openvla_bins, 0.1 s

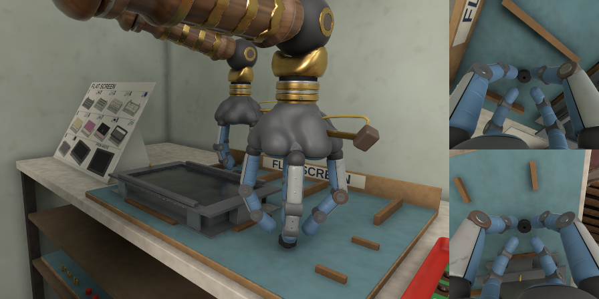R 97 111 477, -2 98 18, -99 -5 15, 37, tips 0 -29 179, 29 0 179, 0 28 178, -29 0 179. L 37 35 862, -3 98 18, 60 16 -79, 38, tips 0 28 179, 29 0 179, 0 -29 179, -29 0 179. Camera 1026, 2 -98 -18

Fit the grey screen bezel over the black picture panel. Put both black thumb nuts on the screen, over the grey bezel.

128 128 128 128 128 128 49 128 128 128 128 128 128 128 128 128 128 128 128 128 128 128 128 128 128 49 128 128 128 128 128 128 128 128 128 128 128 128
